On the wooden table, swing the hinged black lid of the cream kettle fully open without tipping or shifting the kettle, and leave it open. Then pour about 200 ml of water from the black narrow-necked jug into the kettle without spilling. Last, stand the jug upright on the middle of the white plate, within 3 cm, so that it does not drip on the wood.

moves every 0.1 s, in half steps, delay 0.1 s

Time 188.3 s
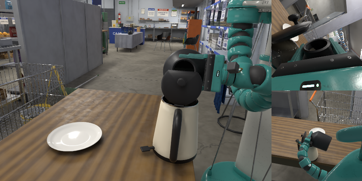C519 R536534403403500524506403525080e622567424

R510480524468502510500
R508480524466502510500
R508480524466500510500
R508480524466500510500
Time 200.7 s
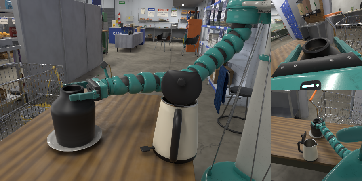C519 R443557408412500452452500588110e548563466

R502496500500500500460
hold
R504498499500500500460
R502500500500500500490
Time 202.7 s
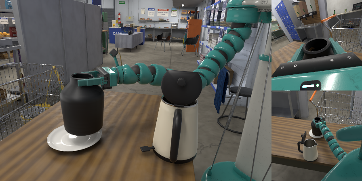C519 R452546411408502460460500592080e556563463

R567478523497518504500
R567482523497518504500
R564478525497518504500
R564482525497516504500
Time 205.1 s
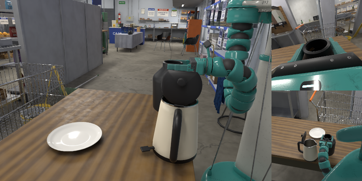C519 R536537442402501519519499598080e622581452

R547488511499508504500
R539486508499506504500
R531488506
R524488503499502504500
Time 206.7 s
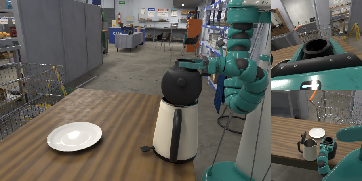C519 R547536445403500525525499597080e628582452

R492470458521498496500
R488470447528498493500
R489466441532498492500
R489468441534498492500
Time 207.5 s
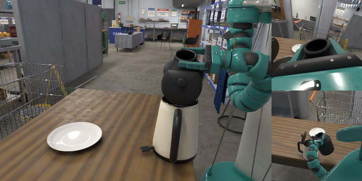C519 R541526423403500526524456587080e623571435

R493498460536498493500
R493502462536496491500
R493504464536496491500
R492504466536498493500
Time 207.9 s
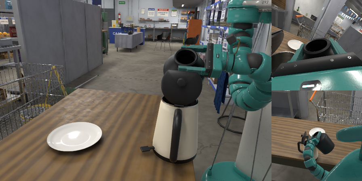C519 R540527415403500526519433572080e622568430

R494508470536498493500
R495510473536498491500
R495512475536498491500
R497514475536498491500
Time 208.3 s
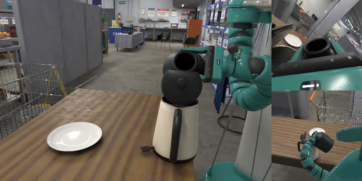C519 R538529409403500525514416553080e621567427

R496516477538498491500
R494516477538500491500
R494514477534500492500
R496512477530498492500
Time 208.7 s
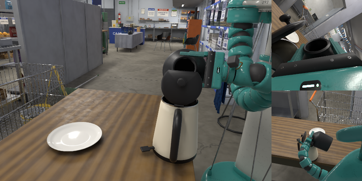C519 R536533404403499526508405529080e621567425

R498512481528498493500
R499510484523498494500
R498508487519498496500
R498506489517500495500
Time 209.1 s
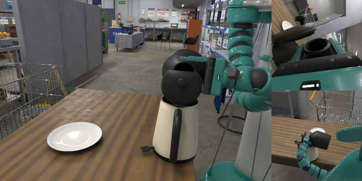C519 R536536400403499525504401511080e621567424

R500506492515500497500
R501504494513498496500
R501504496511500498500
R500502498509500498500
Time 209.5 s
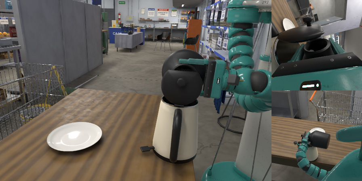C519 R535537398403499524501400503080e620567423

hold
hold
hold
hold
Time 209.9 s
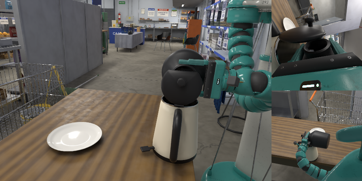C519 R535538398403500524501400501080e620567423

hold
hold
hold
R500500498506500499500
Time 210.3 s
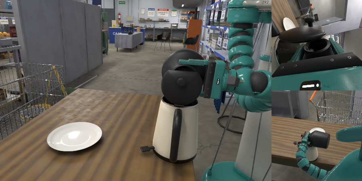C519 R535538398403500524501400501080e620567423

R501502496508500500500
R501504496509500498500
R500504498509500498500
hold
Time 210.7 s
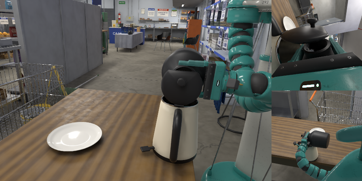C519 R535538397403499524500400497080e620567423

R502500500
hold
hold
hold
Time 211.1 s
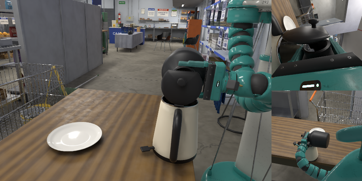C519 R535539397403499524500400496080e620567423

hold
hold
hold
R503494507496500501500
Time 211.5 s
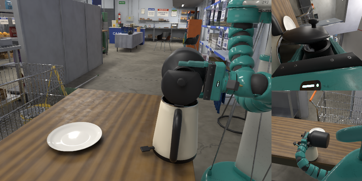C519 R535539397403499524500400496080e620567423

R504488511485500503500
R507482518476500508500
R508478522472500509500
R507476526468500510500
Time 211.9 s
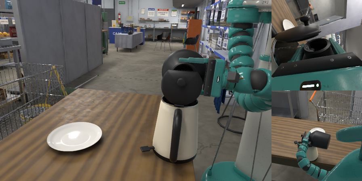C519 R536536400403499524503401510080e620567424

R509476528466502510500
R509478526468502510500e507500503
R508480524468500510500e509500504
R508480522468500510500
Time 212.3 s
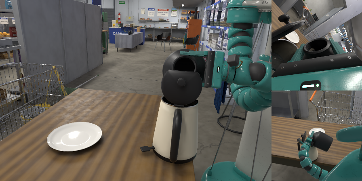C519 R537532406403500525509407536080e621567426

R508478522468500510500
R508480524468500510500
R509480526467500512500
R511482527467500512500
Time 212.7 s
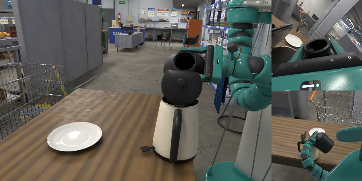C519 R538528411403500525515421559080e622567427

R511484529468500510500
R510488531468502510500
R510488532466502510500
R512490535465500512500
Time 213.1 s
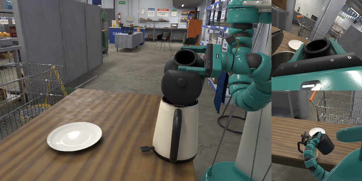C519 R540527418403500525520440577080e623568430

R513492537465500512500
R516500546465502512500
R516504552465502512500
R517510558469502510500
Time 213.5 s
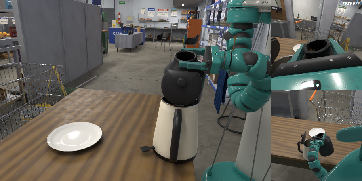C519 R542527425403500524523462590080e624571436

R519514561471502511500
R518518563469502510500
R514518556472502509500
R486504532483500505500
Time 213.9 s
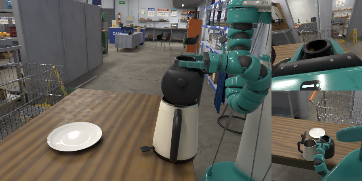C519 R545533439403500524524491597080e626578446

R454488505491496504500e476490497
R438480492493494503500
R439482490496492501500
R440480486498490502500
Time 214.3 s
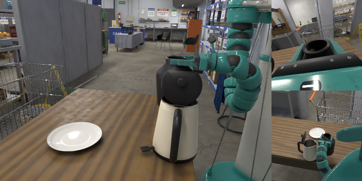C519 R535532440402500521521499598080e622578448

R440482484500490500500
R438482482502488500500
R438484482502488500500
R438486482500488500500
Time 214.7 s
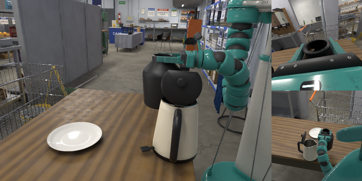C519 R521530437401500514514500599080e614574446

R439488480502488500500
R441490480502486500500
R441490478502486502500
R439494476502486502500
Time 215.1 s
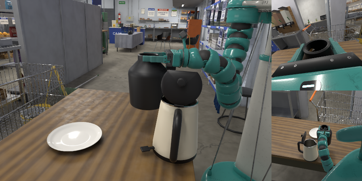C519 R507529433400500505505500600080e604572446

R440496474500486500500
R441496476500484500500e458484504
R441498476502484500500
R442496474502484500500
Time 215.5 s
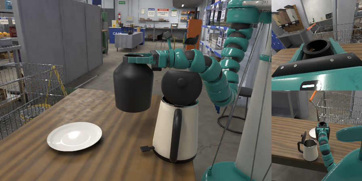C519 R493530427400500495495500600080e595569447

R441496476502484500500
R442498474502484502500
R442502474502484502500
R444502475500484500500
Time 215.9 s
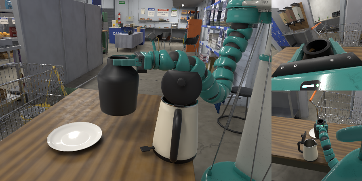C519 R480531422401500484484500599080e584567450

R444500475500484500500
R444500475502484500500
R444502475502482502500
R444504475502482502500
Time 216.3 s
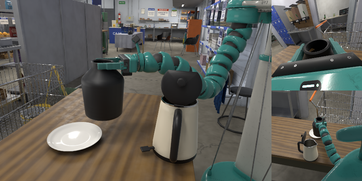C519 R466534416404500473473500596080e572564454

R444506475502482500500
R445504477500482500500
R447512478500482500500
R449516478502484502500
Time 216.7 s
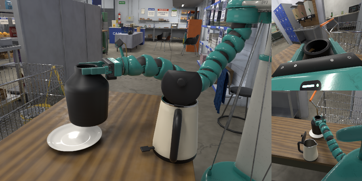C519 R453538411408500462462501592080e560561459

R455518479502486502500
R466528485502488500500
R479526492502490500500
R493526497
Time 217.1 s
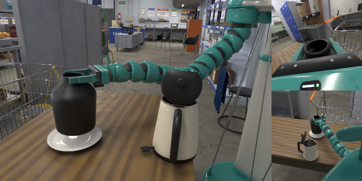C519 R444544408411500454454500589080e549557465

R500522498
R504518499
R504510499
hold
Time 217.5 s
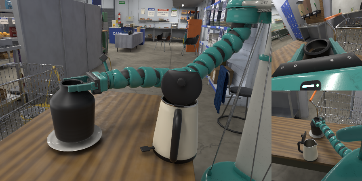C519 R443551407412500452452499588080e547559466

R504494499
hold
R504492501498500502500
hold
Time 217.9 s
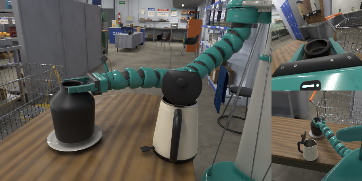C519 R443552407412500452452500588080e547559466

hold
hold
hold
hold
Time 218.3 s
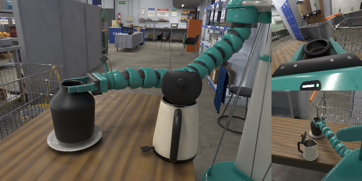C519 R443552407412500452452500588080e548559466

hold
hold
hold
hold
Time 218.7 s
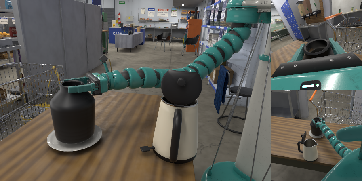C519 R443552407412500452452500588080e548559466

R504494501
R504498501
R504504501
R504506499
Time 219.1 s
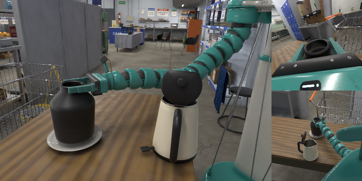C519 R443552407412500452452500588080e548560466

R504506501
R504502503
R504504501
R504504499
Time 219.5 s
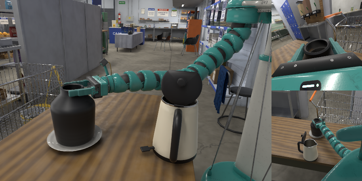C519 R443555407412500452452500588080e548561466

R504504499
R504506503
R504494501
hold
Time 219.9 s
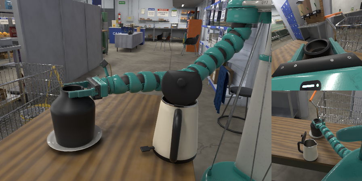C519 R443556407412499452452500588080e548562466

hold
hold
hold
hold
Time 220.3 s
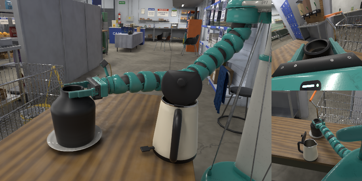C519 R443556407412500452452500588080e548562466

hold
R504492501500500502530
R504496503
hold
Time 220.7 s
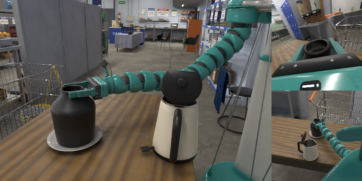C519 R443556407412500452452500588080e548562466

hold
hold
hold
hold
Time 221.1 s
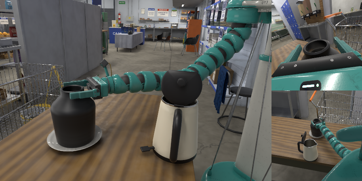C519 R443556407412499452452500588110e548562466

R510498502
R519494508
R533488517
R548480524e543520508
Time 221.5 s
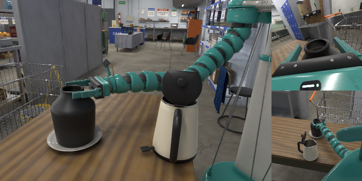C519 R445555409412499452452500588110e549563467

R559470530500500500500e555520500
R565462533
R559458532
R546458525
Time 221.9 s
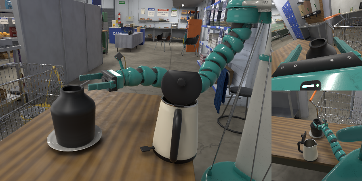C519 R458549415412500452452500588110e562567467

R530472514
hold
R505498497
hold
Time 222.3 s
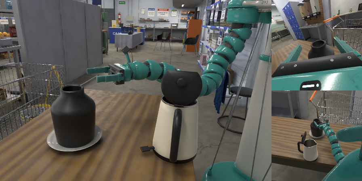C519 R463545418412500452452500588110e568567465

R504498499
hold
hold
hold
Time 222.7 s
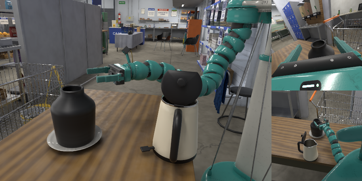C519 R463545418412500452452500588110e568567465

hold
hold
hold
hold
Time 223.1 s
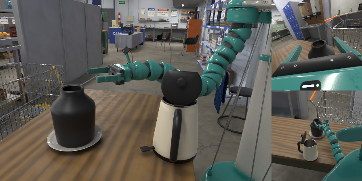C519 R463545418412500452452500588110e568567465

hold
hold
hold
hold
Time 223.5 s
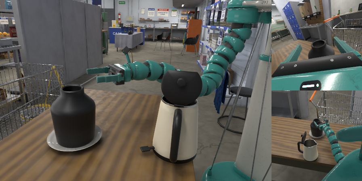C519 R463545418412500452452500588110e568567465

hold
hold
hold
hold
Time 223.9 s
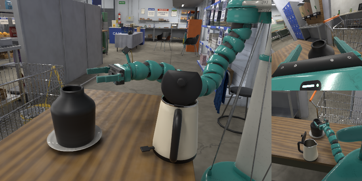C519 R463545418412500452452500588110e568567465

hold
hold
hold
hold
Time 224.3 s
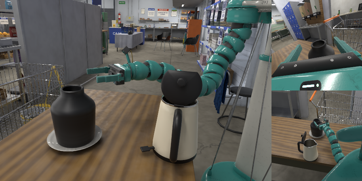C519 R463545418412500452452500588110e568567465

done
